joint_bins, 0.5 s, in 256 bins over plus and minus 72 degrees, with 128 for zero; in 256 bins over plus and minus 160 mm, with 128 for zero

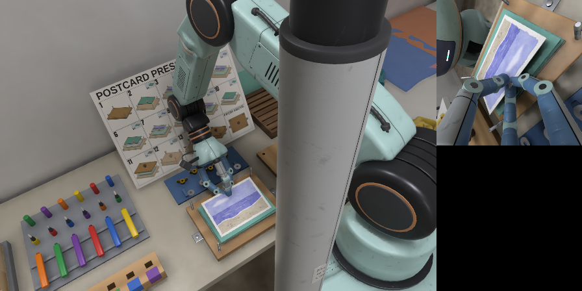R joints -19 57 96 9 68 7, 304 149 834, -71 -7 -70, 70 7 -71, 1, tips 0 -8 146, 6 6 147, -6 6 147. Torso joints 319. Base. Camera -150 318 1559, 63 -22 -75, -42 -90 -8

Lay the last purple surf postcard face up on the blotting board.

128 128 128 128 128 128 22 128 118 130 139 134 131 117 134 131 128 128 128 128
